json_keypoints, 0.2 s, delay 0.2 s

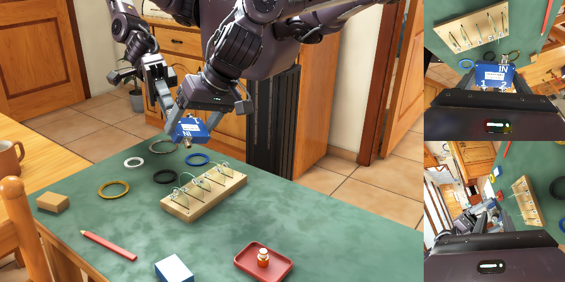R 532 157 180, 39 82 -42, -28 -33 -90, 31. L 532 210 152, 14 -50 -85, 91 -27 31, 80. Camera 1025 718 486, -66 -60 -46, -66 75 -3
{"right": {"points": [485.7, 57.9, 230.2, 539.2, 165.0, 203.0, 524.8, 148.3, 157.0]}, "left": {"points": [514.4, 270.6, 254.5, 577.1, 196.8, 167.9, 486.2, 223.2, 136.9]}}

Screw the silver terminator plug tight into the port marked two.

{"right": {"points": [485.7, 58.5, 231.5, 532.1, 161.4, 189.5, 531.9, 152.2, 171.6]}, "left": {"points": [514.2, 271.3, 255.4, 572.4, 198.7, 167.4, 490.6, 222.4, 139.4]}}
